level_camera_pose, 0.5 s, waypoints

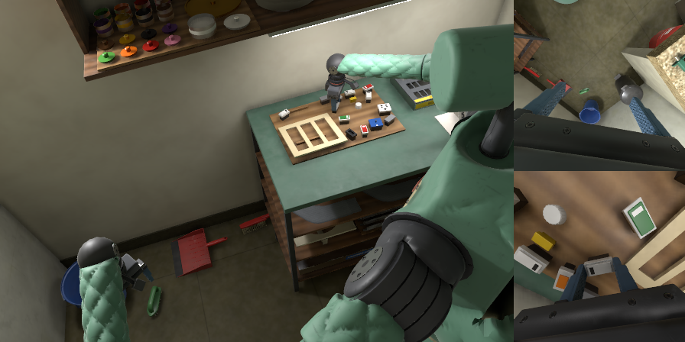R 199 1209 1374, -1 100 0, -39 0 -92, 45. L -456 982 440, 0 100 0, -65 0 -76, 110. Base. Camera 2076, -9 76 64, 99 12 0
R550802593499600500461500408045 L386745360500600500435500424110 B500500500

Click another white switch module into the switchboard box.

R551793594500600500462500408035
